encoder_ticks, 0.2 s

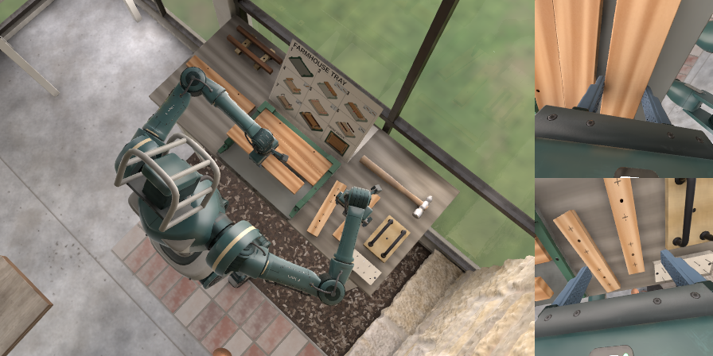R joints 47 65 -35 103 -104 108 27, 427 -390 122, -1 -1 -100, 1 -100 1, 110. L joints 96 12 -105 102 -86 77 0, 377 -9 72, -1 3 -100, -100 -1 1, 56. Torso joints 404. Base. Camera 48 -475 1744, 16 23 -96, 69 -73 -6
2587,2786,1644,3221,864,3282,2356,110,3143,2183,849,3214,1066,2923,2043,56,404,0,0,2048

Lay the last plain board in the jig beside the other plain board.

2586,2786,1644,3221,865,3282,2356,110,3135,2138,857,3166,1071,2928,2041,46,404,0,0,2048
